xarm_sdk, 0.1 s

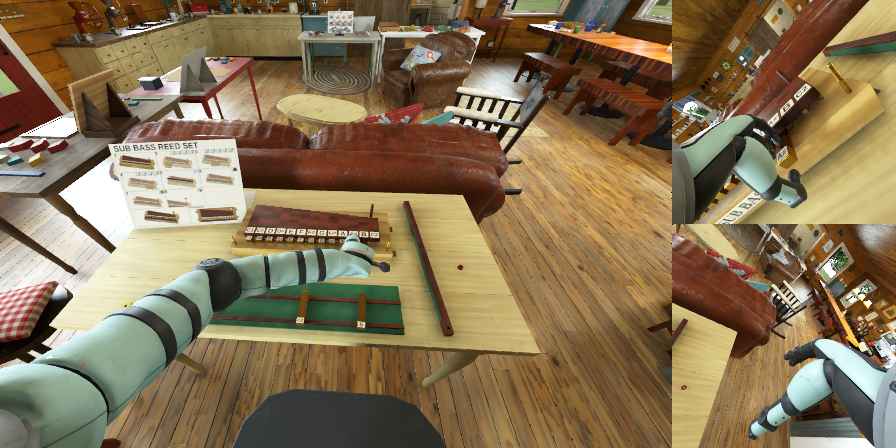R 451 -454 1308, 0 0 -100, 88 -48 0, 81, tips 13 -10 103, 18 89 104, 3 90 105. L 540 -22 854, 18 2 -98, -98 -11 -18, 24, tips 14 -14 92, 14 -66 92, 6 -36 59. Base. Camera 104 2 1450, 69 4 -73, 6 -100 0
right.set_servo_cartesian([451.3, -454.2, 1308.3, -179.9, -0.1, 61.3])
right.set_gripper_position(850)
right.move_thumb(12.6, -10.3, 103.3)
right.move_index(17.8, 89.0, 104.3)
right.move_middle(3.4, 89.6, 105.3)
left.set_servo_cartesian([539.6, -22.1, 853.5, -169.4, 0.1, -83.8])
left.set_gripper_position(256)
left.move_thumb(13.7, -13.8, 91.7)
left.move_index(14.0, -65.6, 91.8)
left.move_middle(5.7, -35.8, 59.3)
base.move(0.0, 0.0, 0.0)

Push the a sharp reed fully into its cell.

right.set_servo_cartesian([451.2, -454.1, 1308.5, -179.9, -0.1, 61.3])
left.set_servo_cartesian([539.5, -21.9, 853.6, -169.2, 0.1, -83.8])
left.set_gripper_position(274)
left.move_thumb(13.1, -12.8, 90.4)
left.move_index(13.9, -65.5, 91.7)
left.move_middle(5.7, -36.2, 61.1)
base.move(0.0, -0.2, 0.0)
